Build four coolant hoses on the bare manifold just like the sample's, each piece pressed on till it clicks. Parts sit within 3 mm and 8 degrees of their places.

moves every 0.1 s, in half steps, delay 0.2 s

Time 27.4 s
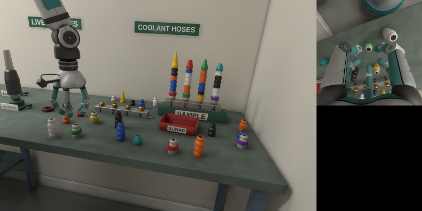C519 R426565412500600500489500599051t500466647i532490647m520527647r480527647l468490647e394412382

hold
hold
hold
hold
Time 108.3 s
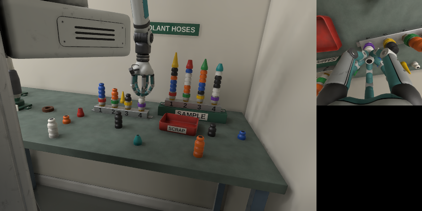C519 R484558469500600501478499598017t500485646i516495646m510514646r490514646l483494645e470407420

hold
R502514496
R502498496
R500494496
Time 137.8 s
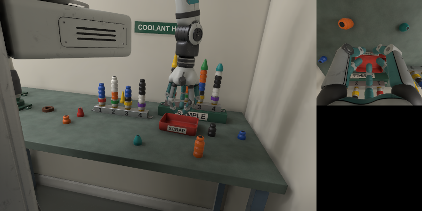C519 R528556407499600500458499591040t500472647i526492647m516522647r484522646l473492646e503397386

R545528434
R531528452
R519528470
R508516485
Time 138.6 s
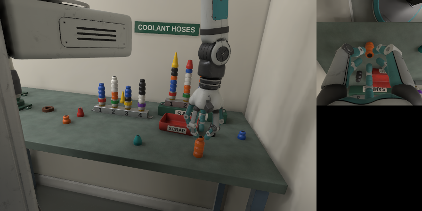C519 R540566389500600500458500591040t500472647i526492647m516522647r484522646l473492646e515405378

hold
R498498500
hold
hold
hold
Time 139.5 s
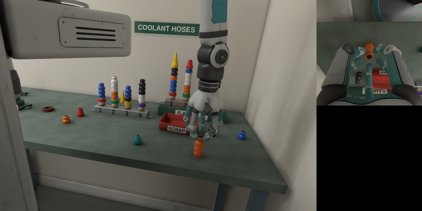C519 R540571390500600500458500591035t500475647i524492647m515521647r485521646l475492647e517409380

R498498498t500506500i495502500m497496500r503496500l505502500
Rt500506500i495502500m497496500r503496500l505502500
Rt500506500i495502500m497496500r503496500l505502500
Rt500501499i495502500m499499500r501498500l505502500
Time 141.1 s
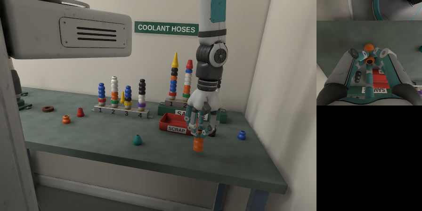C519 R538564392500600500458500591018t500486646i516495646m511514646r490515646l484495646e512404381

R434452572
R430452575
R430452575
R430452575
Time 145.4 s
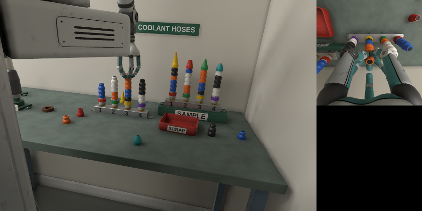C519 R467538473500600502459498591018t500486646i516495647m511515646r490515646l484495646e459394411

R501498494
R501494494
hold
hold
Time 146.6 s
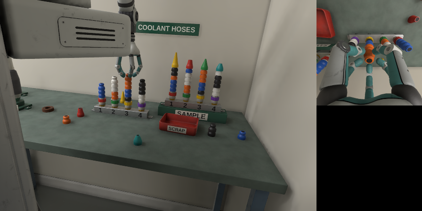C519 R467537472500600500458500591046t500466642i527491645m517524644r483524644l473491644e458394410

Rl501500502
Ri499500500
hold
Rr500499500
R500496496t500501500i498501500r501499500l502501500
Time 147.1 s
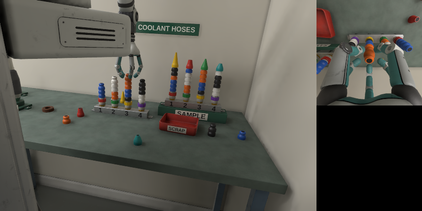C519 R467537472500600500458500591046t500469646i529490647m518525646r482525647l471490647e458394410

R500478496t500502499i496501498m498497499r502497499l505502498
R495458495t500512495i482506492m490486492r511485492l518506491
R474454485t500502500i499500500m499498500r501498500l501500500
R453466473t500505498i492503497m495493497r505493497l508503497
R431492462t500512494i484505491m490487492r510487491l516505491
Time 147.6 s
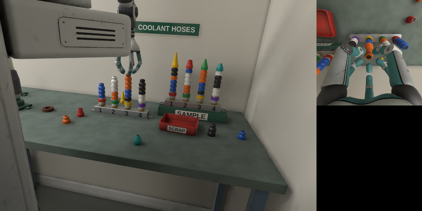C519 R465531471500600500458500591027t500477644i519494643m512517642r488517643l482494642e457390406

R419520457t500497502i505498503m503504503r497505503l494498503
R417538457
R420546457r491512507l485495507
R427554458i507498502l493498502
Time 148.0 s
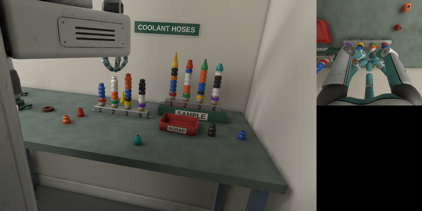C519 R448534463501600500458500591028t500476645i520493644m512517644r488517644l480493644e449388404

R429560460
R429564462
R429564462
R431562462
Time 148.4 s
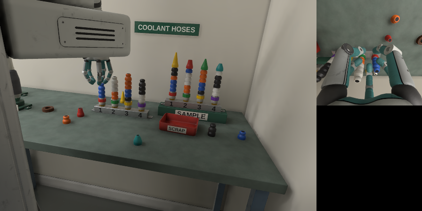C519 R432547455501600500458500591040t500472647i526491646m516522647r484523647l474491646e440393409

R431562462
R431564462
R431562462
R438556465
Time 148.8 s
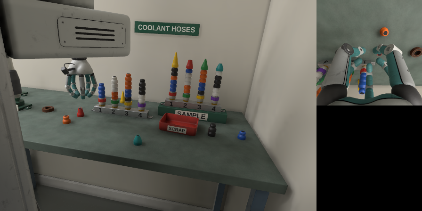C519 R417561447501600500458500591040t500472647i526491646m516522647r484523647l473491646e427402415

R448550470
R463544480
R480536486
R491518493
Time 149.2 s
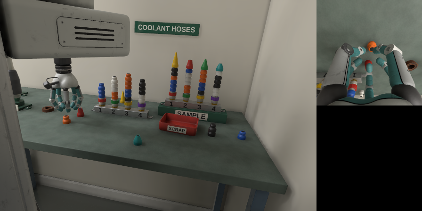C519 R405573441501600500458500591040t500472647i526491646m516522647r484523647l473491646e416412418

R498504498
hold
hold
R504522498t500502500i499500500m499498500r501498500l501500500
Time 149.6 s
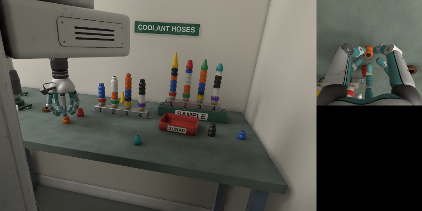C519 R404576440500600500458500591040t500472647i526491646m516522647r484523647l473491646e415414419

R505544495t500505500i496501500m497496500r503496500l504502500
R504532496t500505500r503496500
Rt500505500i496502500m497496500r503495500l504502500
R502498498t500505500i496502500m497496500r503495500l505501500
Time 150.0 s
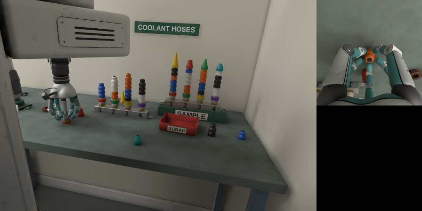C519 R404582440500600500458500591033t500476647i524492646m514519647r486520647l476492647e414419422

Rt500505500i496502500m497496500r503495500l505501500
Rt500505500i495501500m496495500r504495500l505501500
Rt500505500i495501500m496495500r504495500l505502500
Rt500500499i495501500m499499499r501499499l505502500
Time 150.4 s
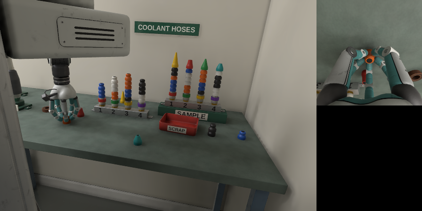C519 R404582440500600500458500591023t500481647i520494647m512516647r488515647l481494647e414419422

R500500498t500508496i491503495m493490494r507490494l509503495
Rt500523485i472509479m481474477r519474477l528509479
Rt500534474i459513460m473463458r527463458l541513460
Rt500537470i456514454m471461451r529461451l544514454
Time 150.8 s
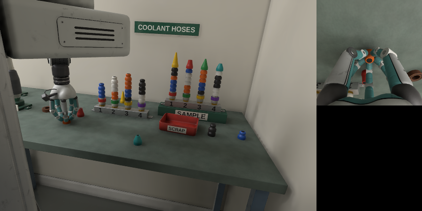C519 R404582440500600500458500591019t500483646i517495646m510514647r490514647l484495646e414419422

hold
R502494498t500535471
R502478500
R507460505i457514455m473460451r529462451
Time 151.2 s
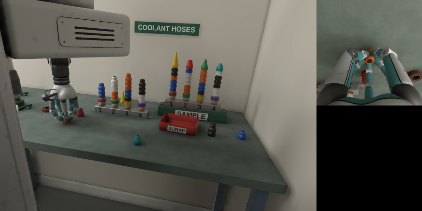C519 R404582440500600500458500591017t500484646i516495646m509514647r489513647l484495646e414419421

R514448518
R526442531500496500500
R535438544500492500500
R540436554500490500500
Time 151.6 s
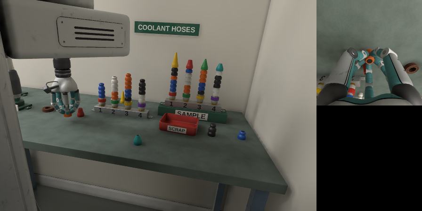C519 R407571444500600500457500590017t500484646i516495645m510514647r489513647l484495646e419411419

R543434557500488500500
R545434557500488500500
R543434557500488500500
R543436555500488498500r530462451l543515455
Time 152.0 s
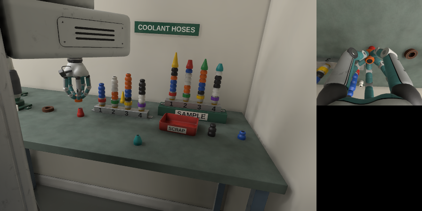C519 R416557457500600500450500586017t500484646i516495645m510514647r489513647l484495646e430402416

R543436555500488498500
R543438557500488500500
R543454557500488500500
R540474552500490500500
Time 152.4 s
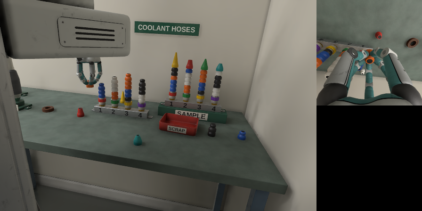C519 R426544469500600500442500581017t500484646i516495645m510514647r490513647l484495646e438397413

R531498539500494500500
R521512526
R511512511
hold
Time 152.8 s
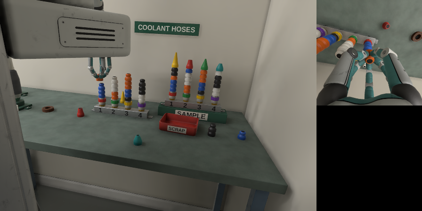C519 R433542479499600499438500578017t500484646i516495645m510514647r490513647l484495646e441399416

hold
hold
R498508496502500498500
R498518496
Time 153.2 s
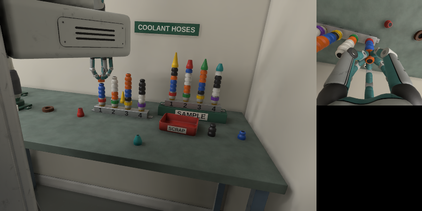C519 R433543479500600500438500578017t500484646i516495645m510514647r490513647l484495646e442400416

R498520496
R500516498
R502514496
R500514496
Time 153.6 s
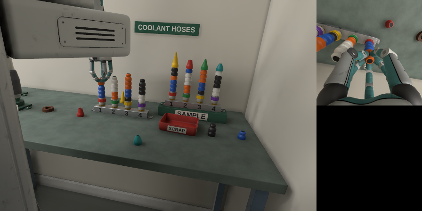C519 R433546479501600500438500578017t500484646i516495645m510514647r490513647l484495646e441402418

R500522496
R500532496
R499532494
hold
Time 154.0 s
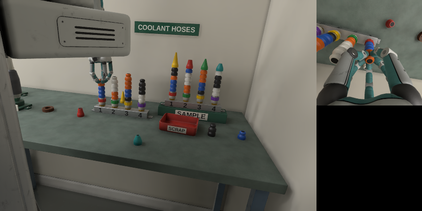C519 R433548479500600501438499578017t500484646i517494645m510514646r490513646l484495645e441403419

hold
R502514496
R502498496
R500494496
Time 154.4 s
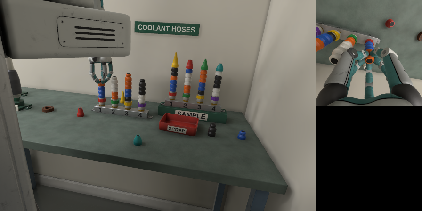C519 R433548479500600501438499578017t500484646i516494645m510514647r490513647l484495645e441403419

hold
hold
R500494496t500506493i485505488m489485486r511485486l515505488
Rt500487496i509497499m506508499r494508499l491497499
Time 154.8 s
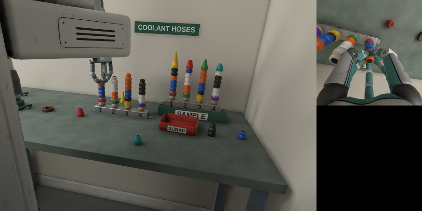C519 R433548479500600501438499578017t500484646i516494645m510514647r490513647l484495646e441403419

Rt500487496
Rt500487495i510498499m506508499r495508499l490498499
Rt500491502i512497500m507511501r493510500l488497500
Rt500497505i507498502m504506502r496507502l492498502
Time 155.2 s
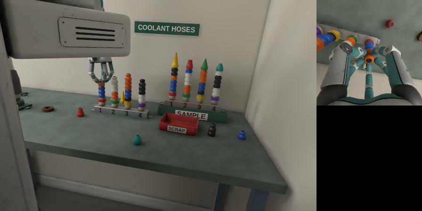C519 R433547479500600501438500578036t500471641i524492644m515520645r485519645l477493644e441402418

Rt500500506i503499503m502503502r498504502l496498503
Rt500502503l500500502
Rt500502501
hold
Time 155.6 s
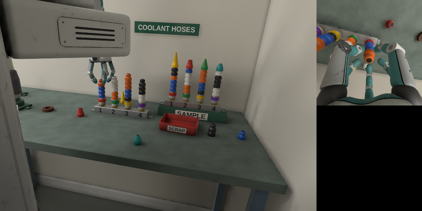C519 R433547479500600500438500578047t500469647i530490646m518526647r482525646l470490646e441402419

Ri499500500
hold
R500494496t500502500i499500500m499498500r501499500l501500500
R502476496
R505454495t500508497i490503496m494491496r506491496l510503496
R523440491t500501500i499500500m499499500r500499500l500500501
R544438483t500502499i497501499m498497499r502498499l502501499
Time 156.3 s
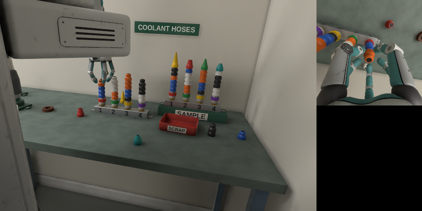C519 R433544479500600500438500578043t500471647i529491646m517524647r483524646l471491646e441399416

R569446474t500497501i503499502m502503502r498503502l498499502
R591458465500502500500
R602470462i501500501r499501501
R602478462500502500500
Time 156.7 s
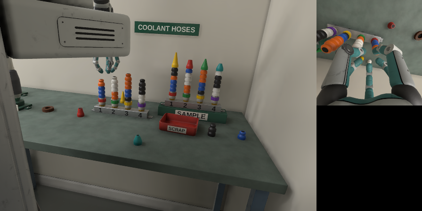C519 R445532475500600501438500578038t500473646i526491646m515521646r484522646l474492646e449391407

R603488464498502500500
R605498464
R604512462500502498500
R602522462500504498500
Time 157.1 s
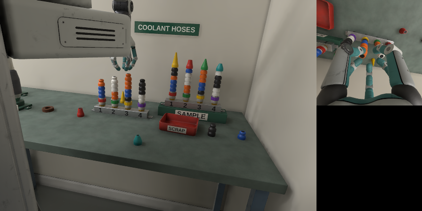C519 R467528467499600500439499579040t500472646i527491646m516523647r484523646l474491647e459387402

R600530462
R598532462500502498500
R598534462
R598536462502504498500
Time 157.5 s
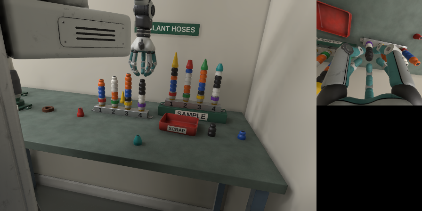C519 R490534460499600500441500581040t500472646i526491646m516523647r484523646l474491647e471390402

R599536464
R599534464500502500500
R598536462500502500500
R598536462500502498500
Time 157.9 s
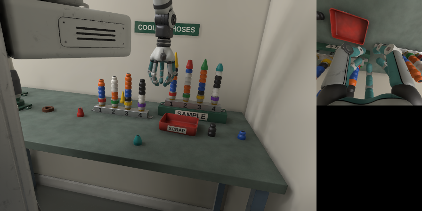C519 R512542452500600500442499582040t500472646i526491646m516523647r484523646l474491647e484396403

R599536464500502498500
R599536464500502498500
R598536462500504498500
R598534462
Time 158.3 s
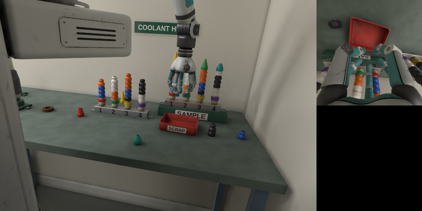C519 R533550445499600500444499583040t500472646i526491646m516523647r484523646l474491647e498404402

R599534464
R599536464500502498500
R596536463
R597536465502504498500
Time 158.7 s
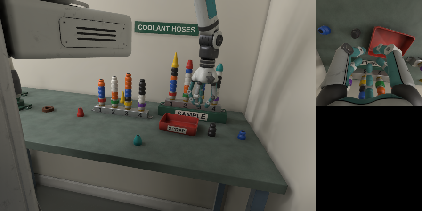C519 R555559437500600500445500583040t500472646i526491646m516523647r484523646l474491647e510415398

R599536464
R597534465500502500500
R587532468
R575530473500502498500
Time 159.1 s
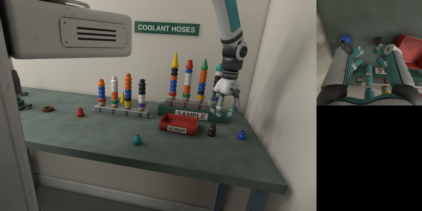C519 R577567430500600500447499585040t500472646i526491646m516523647r484523646l474491647e522429394

R554530480
R533526486
R515516492
hold
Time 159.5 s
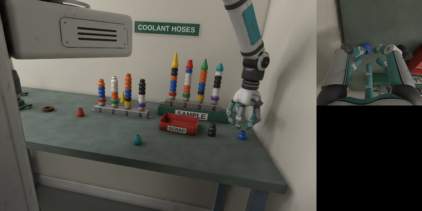C519 R592574424499600500447500585040t500472646i526491646m516523647r484523646l474491647e527441390

hold
hold
hold
hold
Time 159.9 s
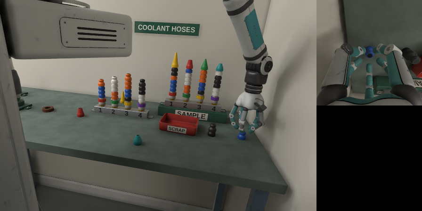C519 R593576424500600500448500585040t500472646i526491646m516523647r484523646l474491647e527442390

R496498500
R496498502
hold
hold
hold
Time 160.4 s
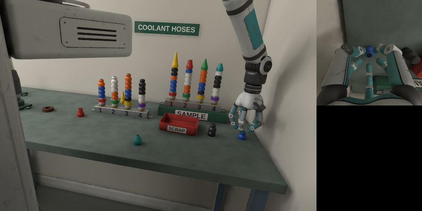C519 R593576424500600500447500585040t500472646i526491646m516523647r484523646l474491647e527442391

R498522496t500503500i497501500m498497500r502498500l503501500
R498542496t500504500i496501500m497496500r503496500l505502500
R498534496t500504500i495502500m497495500
Rt500504500i495502500m497495500r503496500l505502500
